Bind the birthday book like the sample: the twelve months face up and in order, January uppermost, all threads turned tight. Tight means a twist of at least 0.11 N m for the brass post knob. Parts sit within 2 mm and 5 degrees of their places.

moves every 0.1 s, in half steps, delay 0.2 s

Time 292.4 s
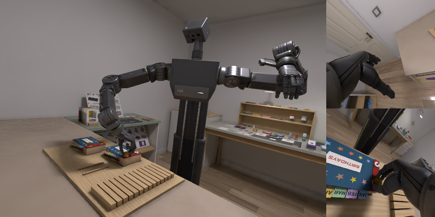C506 R465579448500600500586500550019t514524604i520556605m505556605r491534553l482533547e428500495 L609493403500600500528500596081t513510603i518411604m503410605r489410602l476412586e670476471

Rr500500498
Rr500500498l500500498
R500498503498506501500
R500500503497514500500t499512497i499494499r500501498l500500498
R500500503497542500500t499513496l500501499
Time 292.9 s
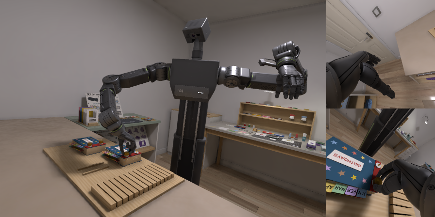C506 R465579448500600501585500553019t514525604i520556605m505556605r492534550l482534545e428500494 L610493403500600500528500596081t513510603i518411604m503410605r489410602l476412586e670476471

R500500503497578500500t498509498i499495499m500496499
R500500503500612500500r500501499e470480576
R501500504500636500500l500501499
R500498503499638498500t501510497i499496499r500501499
R500498503497628500500
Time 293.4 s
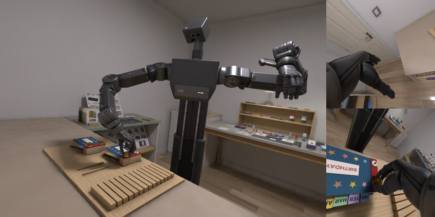C506 R465579448499600500600501510019t512524604i520555605m505556605r492535548l482534543e424497506 L609493403500600500528500596081t513510603i518411604m503410605r489410602l476412586e670476471

R498498501497614500500
R501498502498604497500
R504498502498598497500t502510497i499494498m500493497e499508551
R505498504498594497500t501512497i499493498m499492497e510534558
R505498504499600498500t502513496
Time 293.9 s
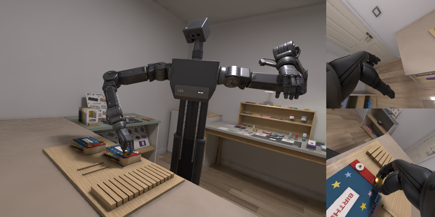C506 R465579448498600501572502430019t513525604i520556605m506557605r492536547l482535542e421493518 L610493403500600500528500596081t513510603i518411604m503410605r489410602l476412586e670476471

R502500503497618500500
R500500500496634501500
R499498498496644501500
R499496498497638502500t502508498i499496499m500495498
R497498500497610502500t500502500i500499500m500499500
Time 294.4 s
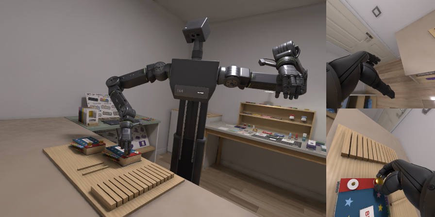C506 R466580449500600502501502400018t512526604i520555605m505556605r492536547l482535542e426506527 L609493403500600500528500596081t513510603i518411604m503410605r489410602l476412586e670476471

R498498501500568503500t499500500i500501500m500501500
R498500504500508503500t500499500i500501500m500502500
R498500504501452502500i500502500m500502500
R498500504501400502500
R498500504500372500500
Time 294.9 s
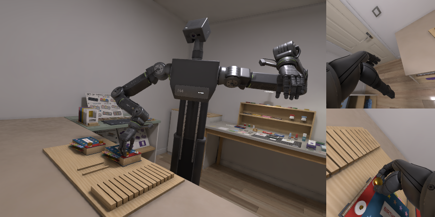C506 R466579448500600500450500413022t511523604i520557605m505558605r492536547l482535542e431515527 L610494403500600500528500596081t513510603i518411604m503410605r489410602l476412586e670476471

R498498504500366500500m500499500
R497496502499374498500
R496496501498384497500e468428456
R494494499498396497500
R492494499499404498500
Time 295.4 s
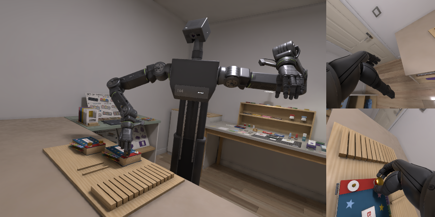C506 R466580449498600502533502406022t512523604i520558605m504559606r492536547l482535542e423499524 L609493403500600500528500596081t513510603i518411604m503410605r489410602l476412586e670476471

R493496498499402498500
R499496498499382498500
R502496499500362497500m500499499
R503494498499348496500i500498499
R503494498501348494500t501501500i500496500m501499500r500498508l501498508e530526395
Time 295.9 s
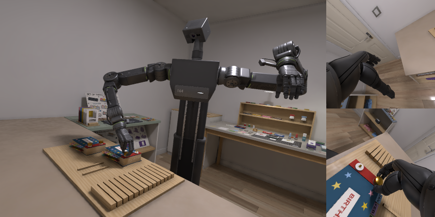C506 R465580449497600501589503454023t512523604i520558605m504559606r492536547l482535542e422497514 L610493403500600500528500596081t513510603i518411604m503410605r489410602l476412586e670476471

R503494498502364496500t501503500i500498500m501498500l501498507
R503496500502392499500t501509498i499497499m500496499r500499505l500499504e527500411
R501496502503442500500t501514496i499495498m500494498r500501498l500500498
R501496502501494502500t500514496i499494499m500494498r500500498e501486484
R502498503501552502500t500514496i499493499m500494498r500500498e486490531
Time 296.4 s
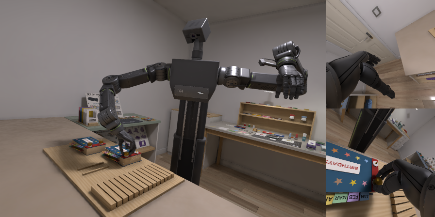C506 R465579448500600499590500545020t513524604i520556605m505557605r492534554l482533548e427500496 L609493403500600500528500596081t513510603i518411604m503410605r489410602l476412586e670476471

R501498504500596500500t499513496r500500498l501501498
R501498504500628500500
R500498503499640498500r500500498l500501498
R501496502499632498500t502513496i499495498r500500498l500500498
R500498503499620498500
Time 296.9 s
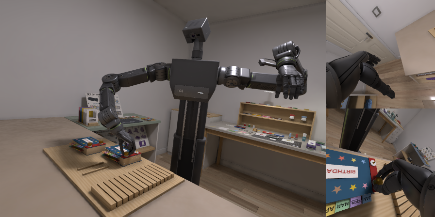C506 R465580448498600500600502498018t511525604i520555605m505556605r492534550l483534545e423497508 L609493403500600500528500596081t513510603i518411604m503410605r489410602l476412586e670476471

R501498502499610498500
R504496502498602497500i499494498r500501499l500501499
R505496504496596495500e504520555
R505496504498594497500
R502498503497610500500m500493498r499501499
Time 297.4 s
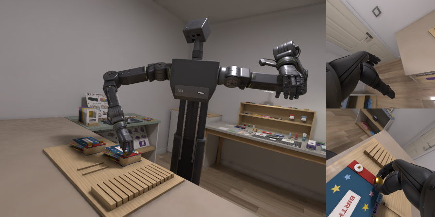C506 R465580448498600502565503424018t512526604i520556605m505557605r492535548l482534543e421494519 L610493403500600500528500596081t513510603i518411604m503410605r489410602l476412586e670476471

R502498499498628501500
R500498497496642501500
R499496498494644502500t503510497i500495499m500493498
R499496498495622504500t501505499i500498500m500497499
R498498501497590502500t499500500i500501500m500501500
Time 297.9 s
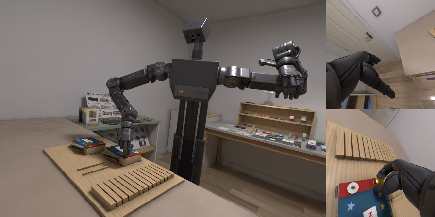C506 R466580448501600502488502401018t511525604i520555605m505557605r491536547l482535543e427508527 L610493403500600500528500596081t513510603i518411604m503410605r489410602l476412586e670476471

R498498501500532503500t499500500i499501500m500502500
R500500503501474502500t500500499i499502500m500502500
R498500504501416502500
R498500504501380502500i500501500
R496500505502368499500i500499500
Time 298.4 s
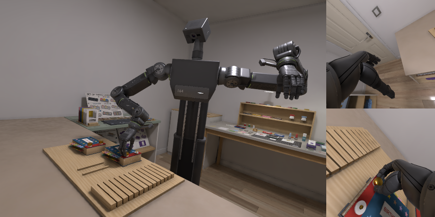C506 R466579448500600500455500411022t511523604i519557605m505559605r491536547l482535543e430513527 L610493403500600500528500596081t513510603i518411604m503410605r489410602l476412586e670476471

R496498505500372497500m500499500
R497496502500382497500e469428463
R496494501498392497500
R493494498496402498500
R493496498497406500500
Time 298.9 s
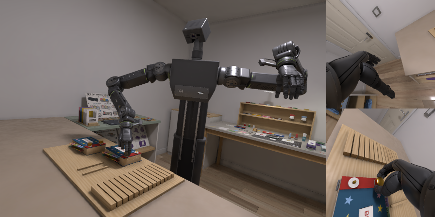C506 R466580449499600502541502409022t511523603i519556605m505559605r491536547l482535543e422497523 L609493403500600500528500596081t513510603i518411604m503410605r489410602l476412586e670476471

R496496498499392498500
R499496498500372497500m500499499e511516433
R503496500502354496500i500497499
R503494498501346494500t501498501i501500500r500498504l500499503
R504494499500356497500r500498508l500498507
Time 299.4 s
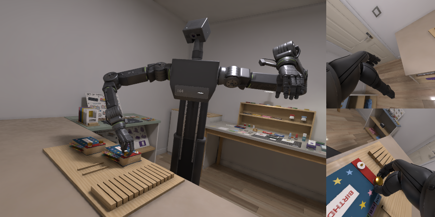C506 R465580448497600501593503463022t511523603i519558605m505559605r491536547l482535543e423497511 L610493403500600500528500596081t513510603i518411604m503410605r489410602l476412586e670476471

R503494498500372497500t502505500i500497500m500497500r500499506e533516406
R503496500502410499500t502512498i499494499m500494499r500500501l501500501
R501496502502448499500t502514496i499493498m500493498r500500498
Rt500514496i499493498m500493498
Ri499492498r500500498l500500498
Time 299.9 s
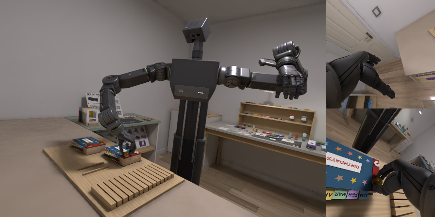C506 R465579448500600499587501549019t514524604i520556605m505556605r491534553l482533548e428500496 L610493403500600500528500596081t513510603i518411604m503410605r489410602l476412586e670476471

Rr500500498
Ri499493499r500500498l500500498
R501498502500502500500r500501498
R501496502502512499500
R500496503503528500500t499512496i499494498r500501498l500501498
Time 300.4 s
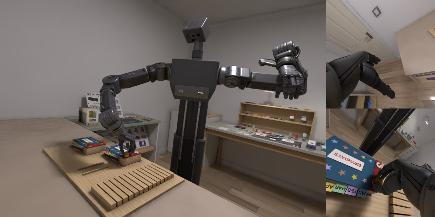C506 R465579448500600499585500553018t513525604i520555605m506556605r491534550l482534545e428500495 L610493403500600500528500596081t513510603i518411604m503410605r489410602l476412586e670476471

R500496503502554499500t499511497i499495498m499495498e485490532
R500498503500580500500t499510497r500501498
R500498503500596500500t501510497
R500498503500602500500t501513497i499494499m500494498r500501499l500501500
R500498503499604498500t502514496m500493498
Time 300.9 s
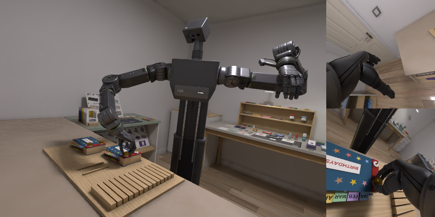C506 R465579448500600501597500523019t512524604i520555605m505556605r492535547l482535543e425499503 L609493403500600500528500596081t513510603i518411604m503410605r489410602l476412586e670476471

R501498502497604500500i499493498
R500498503497604500500t501512497i499494498e483470553
R500498503497604500500t501509497i499495498m500494498
R501496502499600498500t501507498i499496499m500495498e492484545
R504496502498596497500t501506498e500510553
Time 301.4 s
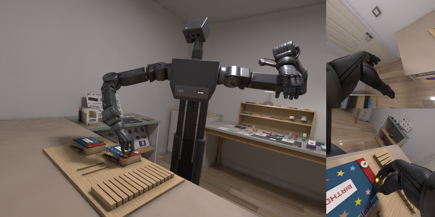C506 R465580448499600501587502451018t512525604i520555605m505556605r492536547l481535543e421494515 L610493403500600500528500596081t513510603i518411604m503410605r489410602l476412586e670476471

R505496504498594497500t500509498i499494499m500493498
R502498503497598500500t501514496i499493498m500492497
R501498502497602500500t502514496
R500498500496604501500t503512497m500492497
R499498498497606502500t505510497i499495498m500493497
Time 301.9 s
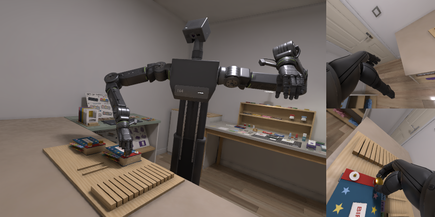C506 R466579449500600502536502407018t510525604i520555605m505557605r492536547l481535543e423499525 L609493403500600500528500596081t513510603i518411604m503410605r489410602l476412586e670476471

R497498500497606502500i499496499
R497498500498608501500t506509498i500497499
R497498502498604501500t506512497m499491497
R497498502500576503500t506513497i499495499m499490497e537560482
R500500503500544503500t505514496
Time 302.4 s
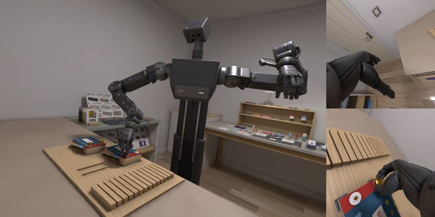C506 R466579448501600500463501407018t510525604i520554605m506557605r492536547l481535543e430513527 L610493403500600500528500596081t513510603i518411604m503410605r489410602l476412586e670476471

Rt504513496
R500500503t504511497m499493497
R500500503500500500500t505508498i499497499m499494498
hold
hold
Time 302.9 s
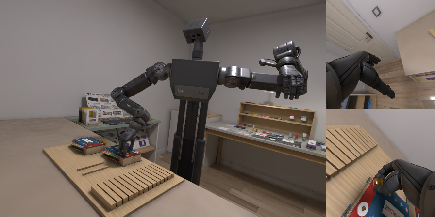C506 R466579448501600500441500420018t512525604i521554605m505557605r492536547l481535543e433517525 L610493403500600500528500596081t513510603i518411604m503410605r489410602l476412586e670476471

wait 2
Rt503507498
Rt501503499i499499500m500497499
Rt500499500i500501500m500501500
hold
Rt500499500i500502500m500502500
Rt500498500
hold
R497498502500474500500
R497500502500440500500
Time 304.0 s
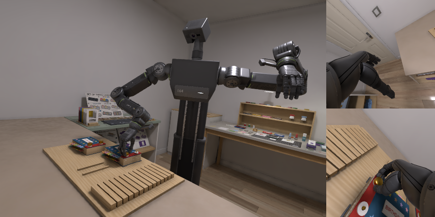C506 R466579448501600500441500420024t512522604i520557605m505560606r492536547l481535543e433517525 L610493403500600500528500596081t513510603i518411604m503410605r489410602l476412586e670476471

R495500504500408500500m500499500
R495500504500394500500
R496500505500388500500r500500501l500500502
R497498502499388498500i500499500m500498500r500498509l501497507
R497496500499412498500t501504500i500499500m500494500
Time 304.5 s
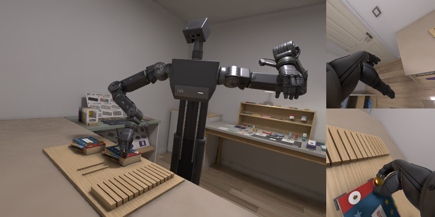C506 R466580449500600501494501400024t512522604i520558605m505559606r492536547l481535543e426505527 L610493403500600500528500596081t513510603i518411604m503410605r489410602l476412586e670476471

R497494500496448498500t501502500i499498500m500498499
Rt501509498i499495499m500496498r500500501l501500500
Rt501515495i499492497m500493496r500500497l501500498
Rt501519493i499490497m500491496
Rm500492497l500500498
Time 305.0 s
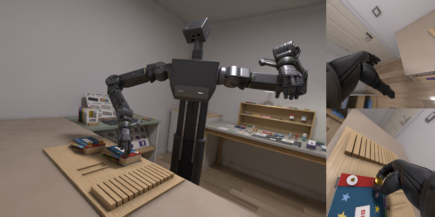C506 R465580448500600500533500405018t513525604i520556605m505556605r492534554l483533549e423499525 L610493403500600500528500596081t513510603i518411604m503410605r489410602l476412586e670476471

R500498500500508500500i498490497m500491497r500500498l500500498
R500498500500518500500r500500498
R501498502500534500500r500500498l500500498
R501498502500546500500
R500498503500554500500t502518494r500500498l500501498
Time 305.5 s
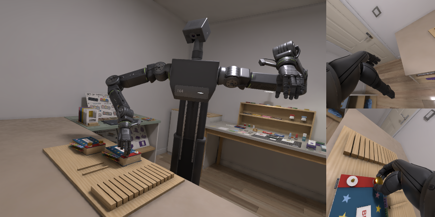C506 R465580448500600500525500403017t512525604i520555605m505555605r492534551l482533546e423500526 L610493403500600500528500596081t513510603i518411604m503410605r489410602l476412586e670476471

R498498501500556500500e512528503
R498498501500556500500i499492498r500501498
R498498501500554500500
R498498501500548500500t508519494l500501499
R498498501498540501500
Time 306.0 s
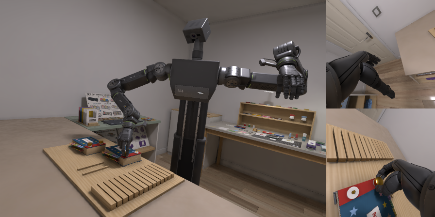C506 R466580448501600500487500401017t508526603i521553605m505556605r492535548l482534544e426506527 L610493403500600500528500596081t513510603i518411604m503410605r489410602l476412586e670476471

R497500502498528501500r500501499
hold
Rt509519494l500501500
R497498502501502502500
hold
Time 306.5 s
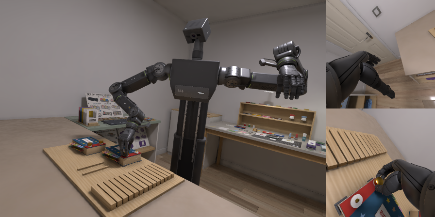C506 R466580448500600499468499405016t509526604i521553605m505556605r492536547l482535543e428510527 L610493403500600500528500596081t513510603i518411604m503410605r489410602l476412586e670476471

Rt510519493r499501499
hold
R500500503500500500500
hold
hold
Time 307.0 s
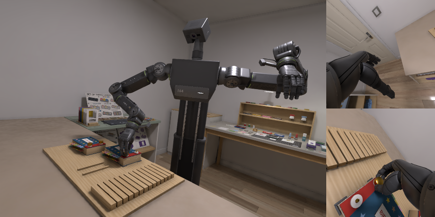C506 R466580448500600499468499405016t510526604i521553605m505556605r491536547l482535543e428510527 L610493403500600500528500596081t513510603i518411604m503410605r489410602l476412586e670476471

hold
R500500503500500500500t510519492i497492497
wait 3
R498498501t509516495i498493498m500491497
Rt504507498i499497499m500496499
Rt500499500i500501500m500501500
hold
Rt500499500i500502500m500502500
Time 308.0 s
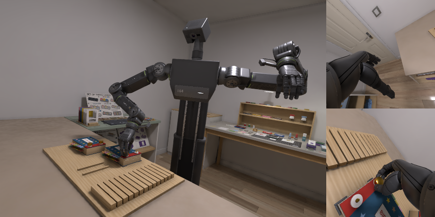C506 R466580448500600499468499405019t510524604i521554605m505558605r491536547l482535543e428510527 L610493403500600500528500596081t513510603i518411604m503410605r489410602l476412586e670476471

Rt500499500i500502500m500502500
Rt500496500i500504500m500504500r500500501
Rt502493500i499506500l500500502
Rt502494500i499504500m500502500r500498505l501498504
Rr500499503l501498505
Rr500498505l500499503
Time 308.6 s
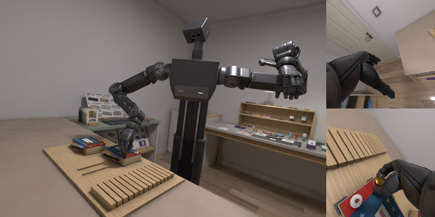C506 R466580448500600499468499405030t511519604i521561605m505562605r491536548l481535544e428510527 L610493403500600500528500596081t513510603i518411604m503410605r489410602l476412586e670476471

Rt501500501r500499504l500500502e510514513
R501500502e525534529
Rl500500501e540552545
Rr500500501l500500501e554562554
R500500503500502500500e567568557
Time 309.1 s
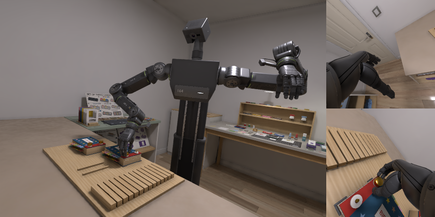C506 R466580448500600500468500405032t513517605i520561605m505562605r491534554l482534548e431515531 L610493403500600500528500596081t513510603i518411604m503410605r489410602l476412586e670476471

Re580572557
R498500504e594576553
Re606578549
Re620576541
Re632572529
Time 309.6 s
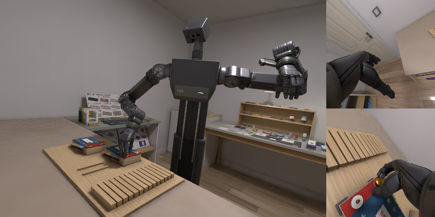C506 R466580448501600500468500405032t513517605i520561605m505562605r491534555l482534549e448529542 L610493403500600500528500596081t513510603i518411604m503410605r489410602l476412586e670476471

Re642566519
R500498503t500498500i500502501m500502500e642558506
R498480501
R495458504i500502500
R483444513500496503500
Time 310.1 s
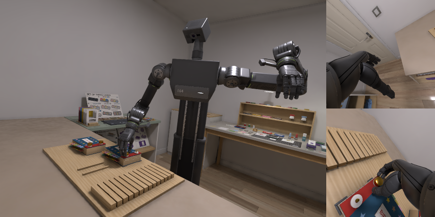C506 R466580448501600500468500405034t513516605i520563606m505563605r491534555l482534549e474542546 L610493403500600500528500596081t513510603i518411604m503410605r489410602l476412586e670476471

R463444531501494502500
R437462559501488502500
R414480582500484500500
R398496600500480500500
R390502606500478500500e436398600
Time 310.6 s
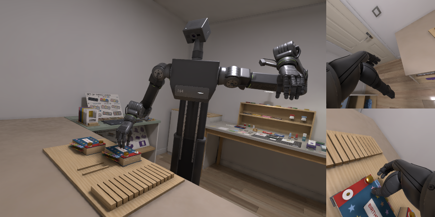C506 R459570454500600500471500404036t513515605i520564605m505564605r491534555l482534549e467536553 L610494403500600500528500596081t513510603i518411604m503410605r489410602l476412586e670476471

R387502608500478500500e451398591
R385502607500478500500e459398577
R385502607500478500500e468404563
R385504607501480502500e493440546
R384504608501480502500e515478529
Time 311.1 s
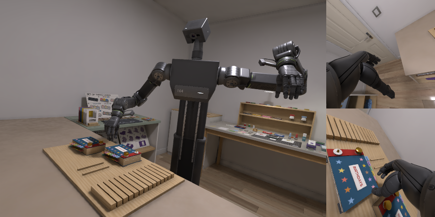C506 R437571476500600500487500401036t513515605i520564605m505564605r491534555l482534549e456515571 L610493403500600500528500596081t513510603i518411604m503410605r489410602l476412586e670476471

R387504608501478502500e524508512
R389504609500478500500e510506503
R391504607500478500500e491498495
R391506605500478500500
R396512601500478500500
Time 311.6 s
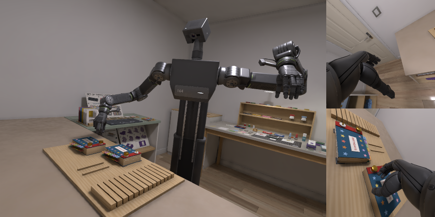C506 R413572498500600500503500400036t513515605i520564605m505564605r491534555l482534549e458513575 L610493403500600500528500596081t513510603i518411604m503410605r489410602l476412586e670476471

R416530581503482500500
R443550557503488500500
R470562530
R490566513e486518473
R498556504e490512480
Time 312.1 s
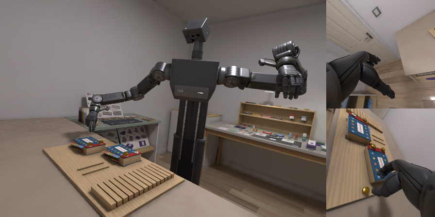C506 R395577515500600500515500401036t513515605i520564605m505564605r491534555l482534549e451513569 L609493403500600500528500596081t513510603i518411604m503410605r489410602l476412586e670476471

R501540502
R501522502
hold
R504506499
hold
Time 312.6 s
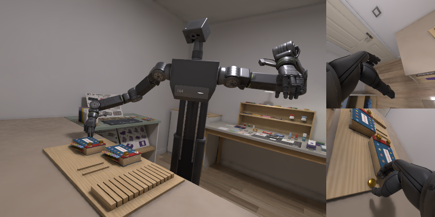C506 R394586517500600500515500401035t513515605i520564605m504562605r491534555l482534549e450515566 L609493403500600500528500596081t513510603i518411604m503410605r489410602l476412586e670476471

Rm501503501
Ri499500500m502504501
R506506498
R508512497502498499500m502505501
R510518497
R512524496502496499500
R511526494m502506501
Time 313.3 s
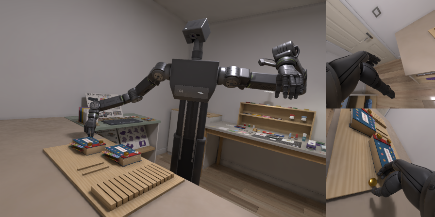C506 R394587517500600500515500401034t513515605i520563605m505561605r491534555l482534549e450516566 L609493404500600500528500596081t513510603i518411604m503410605r489410602l476412586e670476471

R509526495m502506500
R506520495t500506500i500496500m501496500l501499501
hold
Rt500506500i500496500m500494500
Rt500505500i500496500m500496500
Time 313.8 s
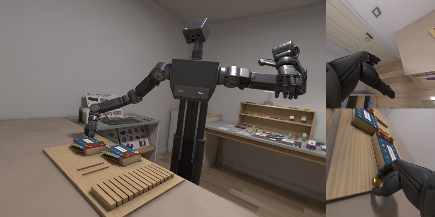C506 R395591516500600499516499401028t513519605i520560605m505559606r491534555l482533550e450518564 L609493404500600500528500596081t513510603i518411604m503410605r489410602l476412586e670476471

R505502496i500496500
Rt500505499i500499500m500498499
Rt501511497i500497499m500495498r500500498l500500498
Rt501516494i499495498m500493497
R504498499t501515495r500500497l501500498
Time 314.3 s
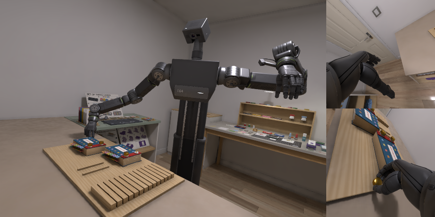C506 R395592516500600500517500401020t513523605i520556605m505555605r491534555l482533550e450518564 L609493403500600500528500596081t513510603i518411604m503410605r489410602l476412586e670476471

R504494499i499494498m500493497l501500498
R504480499r500500498
R502460499r500500498l500500498
R502438499r500500498l500500498
R502424499t500511497i500495499m500494498r500500498
